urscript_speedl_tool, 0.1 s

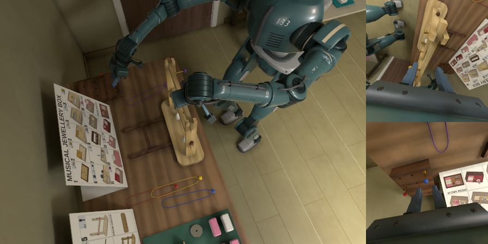R -336 976 697, -47 87 -15, 30 0 -95, 26. L -3 711 428, -17 91 39, -92 -1 -38, 44. Base. Camera 1097, -1 90 44, 100 2 0

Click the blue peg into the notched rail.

speedl(in_tool([0.000, 0.000, 0.000, 0.00, 0.00, 0.00]), a=5) # right
rq_move(194) # right
speedl(in_tool([0.032, -0.004, 0.001, 0.06, -0.01, 0.09]), a=5) # left
rq_move(152) # left
set_base([0.000, 0.000, 0.00])
